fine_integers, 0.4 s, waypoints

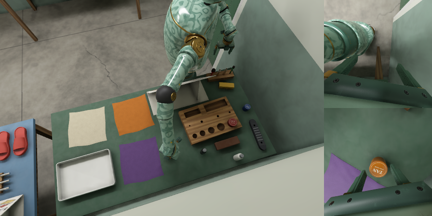R 90 -731 850, 0 1 -100, 99 -16 0, 68. L 255 153 847, 0 0 -100, 93 36 0, 110. Base. Camera 106 -910 2000, -12 37 -92, 95 31 0
8982,-73116,85000,-23877,-20318,-61,6780,25518,15347,84677,-17790,-25872,17,11000,0,0,0

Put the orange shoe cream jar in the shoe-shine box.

8982,-73116,83800,-23794,-20459,-9,6780,25489,15261,84753,-17745,-25887,-60,11000,34,-34,0
